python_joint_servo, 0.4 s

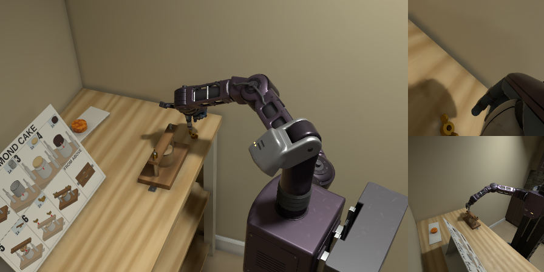R joints 101 43 -132 64 75 -69 105, 585 -424 934, 0 0 -100, 23 -97 -1, 18, tips 13 18 105, 13 61 105, 5 37 62, -8 34 55, -18 33 50. Torso joints 680. Base. Camera -156 637 2042, 41 -62 -67, -84 -54 -1
arm.servo_j([1.762, 0.747, -2.302, 1.113, 1.301, -1.201, 1.840])
arm.gripper.move(0.018)
arm.move_thumb(0.013, 0.018, 0.105)
arm.move_index(0.013, 0.061, 0.105)
arm.move_middle(0.005, 0.037, 0.062)
arm.move_ring(-0.008, 0.034, 0.055)
arm.move_little(-0.018, 0.033, 0.050)
torso.move(0.680)
base.move(0.000, 0.000, 0.000)

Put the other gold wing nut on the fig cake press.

arm.servo_j([1.702, 0.755, -2.238, 1.101, 1.246, -1.205, 1.854])
arm.move_thumb(0.013, 0.017, 0.105)
arm.move_index(0.012, 0.061, 0.106)
arm.move_little(-0.017, 0.033, 0.049)
torso.move(0.679)
base.move(0.000, 0.000, -0.001)
